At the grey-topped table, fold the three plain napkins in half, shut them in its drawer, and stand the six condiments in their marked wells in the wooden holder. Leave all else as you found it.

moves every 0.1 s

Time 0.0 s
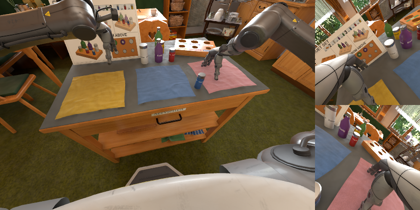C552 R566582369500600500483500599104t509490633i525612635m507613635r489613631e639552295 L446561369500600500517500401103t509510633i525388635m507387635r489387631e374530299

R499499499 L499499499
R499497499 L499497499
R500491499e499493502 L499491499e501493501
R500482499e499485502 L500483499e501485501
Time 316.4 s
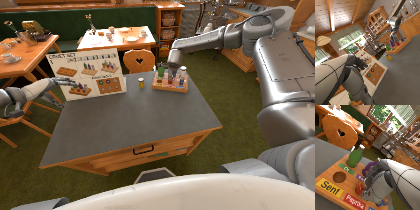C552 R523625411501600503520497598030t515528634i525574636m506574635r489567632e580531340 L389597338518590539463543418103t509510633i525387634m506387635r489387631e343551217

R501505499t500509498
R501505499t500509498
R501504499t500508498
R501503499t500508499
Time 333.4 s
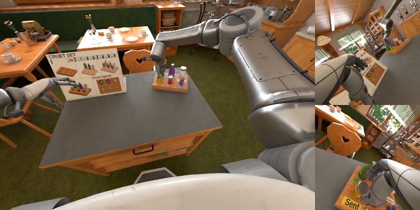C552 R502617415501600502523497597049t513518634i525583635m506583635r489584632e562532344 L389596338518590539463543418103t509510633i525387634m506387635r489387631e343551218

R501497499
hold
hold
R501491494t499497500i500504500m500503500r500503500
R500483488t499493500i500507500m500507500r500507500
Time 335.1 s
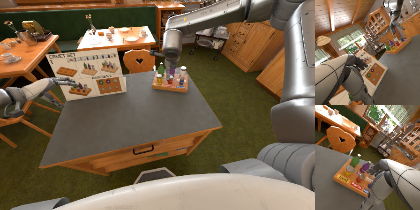C552 R516596385500600503525497597104t509490633i525609636m506613635r489613631e584509332 L389596338518590539463543418103t509510633i525387634m506387635r489387631e343551218

R516491478498501500500
R516492478
R516493478
R516494479
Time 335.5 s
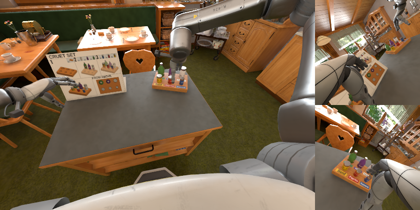C552 R522593376500600501526499597104t509490633i525609636m506613635r489613631e592506328 L389596338518590539463543418103t509510633i525387634m506387635r489387631e343551218

R515495481499501500500
R514496483
R509498489
R504499495
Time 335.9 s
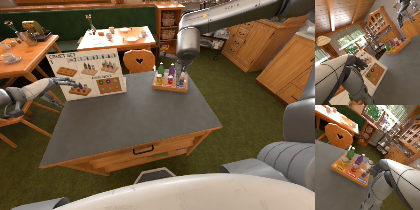C552 R527592370500600501527499596104t509490633i525609636m506613635r489613631e597505324 L389596338518590539463543418103t509510633i525387634m506387635r489387631e343552218

hold
hold
hold
hold
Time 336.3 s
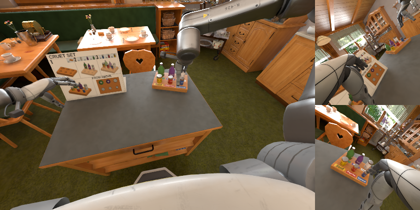C552 R527592370500600500527500596104t509490633i525609636m506613635r489613631e597505324 L389596338518590539463543418103t509510633i525387634m506387635r489387631e343551218

hold
hold
hold
hold
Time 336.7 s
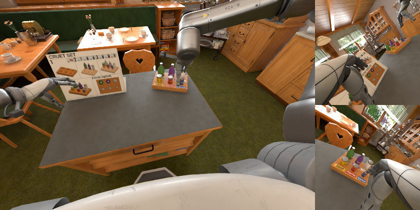C552 R527592370500600500527500596104t509490633i525609636m506613635r489613631e597505324 L389596338518590539463543418103t509510633i525387634m506387635r489387631e343551218

hold
hold
hold
hold
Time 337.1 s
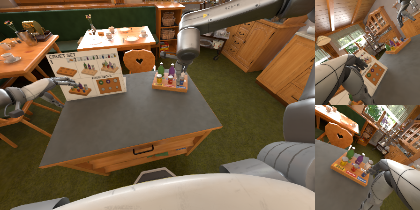C552 R527592370500600500527500596104t509490633i525609636m506613635r489613631e597505324 L389596338518590539463543418103t509510633i525387634m506387635r489387631e343551218

done
